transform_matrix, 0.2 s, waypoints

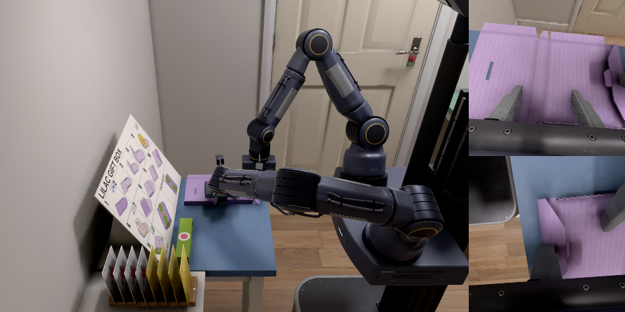R 421 -155 21, 0 0 -100, 100 1 0, 0. L 543 -116 17, 1 -65 -76, -100 -2 0, 70. Base. Camera 531 928 880, -2 -83 -56, -100 2 1
right matrix: -0.006 1.000 0.004 0.421 1.000 0.006 0.001 -0.155 0.001 0.004 -1.000 0.021; gripper: 0.000
left matrix: 0.011 -1.000 0.011 0.543 -0.761 -0.016 -0.649 -0.116 0.649 -0.002 -0.761 0.017; gripper: 0.070
base: 0.000 0.000 0.000

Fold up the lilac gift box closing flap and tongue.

right matrix: -0.006 1.000 0.001 0.414 1.000 0.006 0.001 -0.155 0.001 0.001 -1.000 0.017
left matrix: 0.010 -1.000 0.009 0.541 -0.765 -0.013 -0.644 -0.117 0.644 -0.001 -0.765 0.011
